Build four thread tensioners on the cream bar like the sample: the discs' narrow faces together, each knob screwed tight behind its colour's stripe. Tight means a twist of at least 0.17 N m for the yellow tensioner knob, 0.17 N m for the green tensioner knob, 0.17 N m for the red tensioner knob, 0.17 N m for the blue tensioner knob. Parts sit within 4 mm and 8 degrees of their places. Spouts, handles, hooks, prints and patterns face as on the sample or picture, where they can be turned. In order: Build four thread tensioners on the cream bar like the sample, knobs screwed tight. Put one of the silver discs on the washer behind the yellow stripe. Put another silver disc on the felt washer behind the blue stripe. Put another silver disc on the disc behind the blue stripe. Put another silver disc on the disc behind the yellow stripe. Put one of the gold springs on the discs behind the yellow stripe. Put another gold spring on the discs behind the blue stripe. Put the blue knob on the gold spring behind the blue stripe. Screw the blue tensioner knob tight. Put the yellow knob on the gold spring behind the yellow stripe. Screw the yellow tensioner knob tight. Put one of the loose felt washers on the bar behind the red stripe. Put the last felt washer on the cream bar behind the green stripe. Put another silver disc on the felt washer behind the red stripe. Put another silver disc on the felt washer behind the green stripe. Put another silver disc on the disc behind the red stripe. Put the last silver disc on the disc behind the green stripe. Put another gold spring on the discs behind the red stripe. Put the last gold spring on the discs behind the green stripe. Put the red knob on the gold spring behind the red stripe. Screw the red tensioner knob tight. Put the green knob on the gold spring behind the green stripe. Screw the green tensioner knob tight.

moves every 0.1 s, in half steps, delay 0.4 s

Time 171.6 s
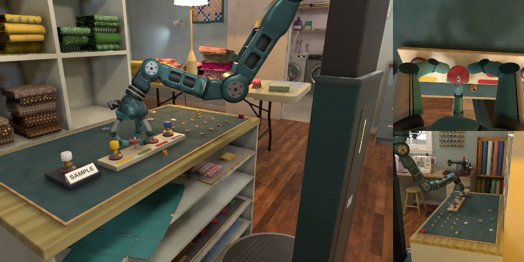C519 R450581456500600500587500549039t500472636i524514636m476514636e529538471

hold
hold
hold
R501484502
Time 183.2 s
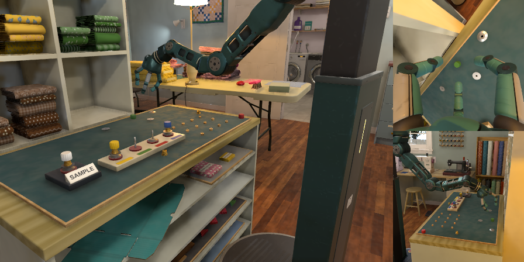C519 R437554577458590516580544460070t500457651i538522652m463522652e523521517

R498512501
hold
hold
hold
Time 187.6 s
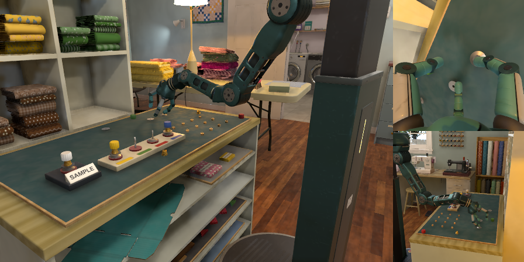C519 R451582573454587520575550457063t500460647i535520647m466520647e537550508

R508496512491496475500t500497505i496498499m504498498
R509498513489496472500t500492504i499499500m502499500
R511498514490494470500t500501498i499500500
R511502514491494472500t500504496
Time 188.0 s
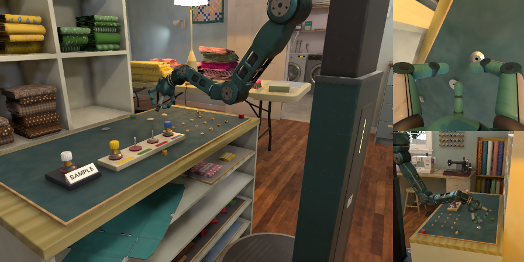C519 R452579574460590518579544457042t500472637i526515636m474515637e535548510

R510508512490494473500
R510514512489494476500
R508524512490494480500
R505534508493496485500
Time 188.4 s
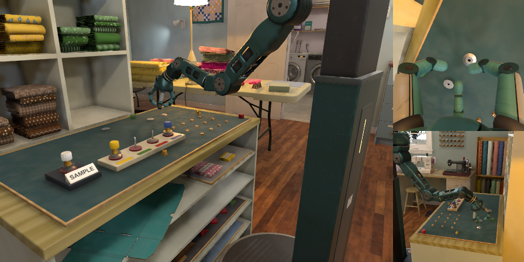C519 R454579576478597511587524458041t500468640i524514636m476514636e528540517

R502532503496498491500
R502524499
R500512500
hold
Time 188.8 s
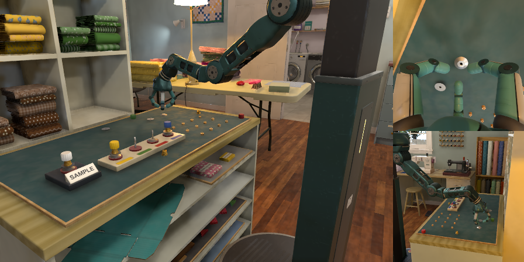C519 R457582579496600502592505461038t500473637i524514636m476514637e522529524

hold
R500500500
hold
hold
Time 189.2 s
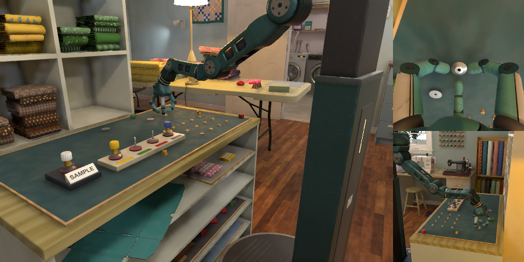C519 R458588579500600500592500461038t500473637i524514636m476514637e521526525

R502510499
R503520501t500503500i498499500m503499500
R503518501t500505500i496498500m504497500
R499508503
R500506500t500504500i496498500m504497500
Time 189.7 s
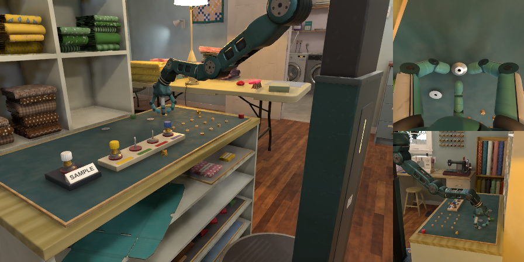C519 R458588579500600500592500461038t500473637i524514636m476514637e521526525

Rt500503500i496498500m504498500
Rt500503500i496498500m504498500
Rt500499500i499500500m501500500
Rt500501498i497498498m503498498
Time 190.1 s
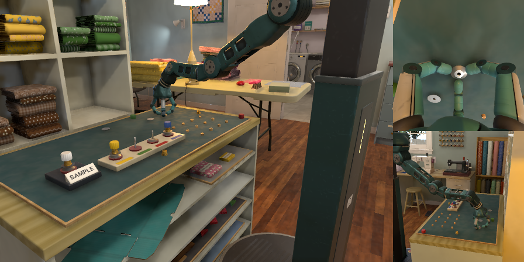C519 R458590579500600501592500461030t500477637i520512636m480512636e521526526

Rt500503497i494497496m506497496
R502504499t500504497i493496495m507496495
R502492499m507496496
R501478494
R498460482500496500500
R498450463500494500500
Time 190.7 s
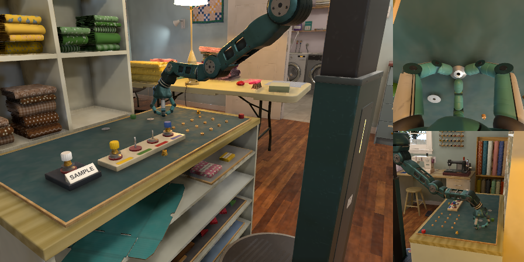C519 R458590579500600501592500461027t500478636i519511636m481511636e520526526

R497452437500490500500
R496458417499488498500
R493466404499486498500
R491472398499482498500
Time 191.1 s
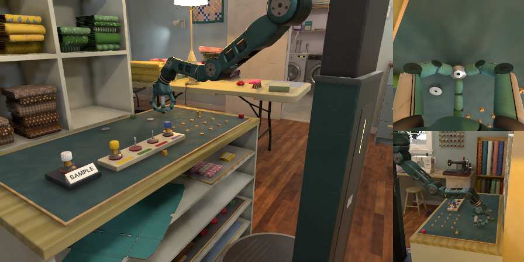C519 R458584577500600501593500463027t500478636i519511636m481511636e521528524

R494478395497480499500
R494482395497480499500
R494486395500480500500
R492490393500480500500
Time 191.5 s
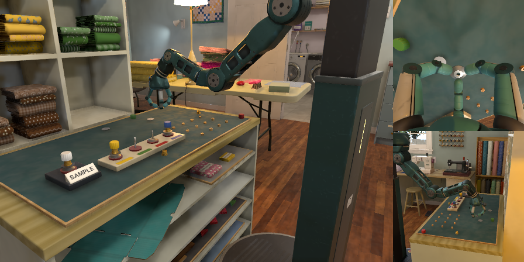C519 R457576558500600501596500472027t500478636i519511636m481511636e523537515

R492492393499478498500
R492492396497476499500
R492494396497476499500
R494496395499476498500
